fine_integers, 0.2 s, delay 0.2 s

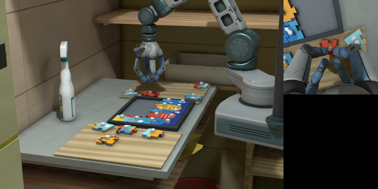R 564 -65 85, 0 0 -100, 72 -69 0, 24, tips 0 -22 158, 21 0 157, 0 21 157, -21 0 157. Base. Camera -466 1528 614, 53 -79 -30, -83 -55 -2
56409,-6494,8517,28902,12290,-43,2362,0,-2162,15769,2139,0,15719,0,2100,15730,-2099,0,15733,0,0,0

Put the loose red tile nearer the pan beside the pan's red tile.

56341,-6618,4535,28896,12295,-51,2401,0,-2170,15768,2089,0,15698,0,2054,15709,-2055,0,15712,4,0,1
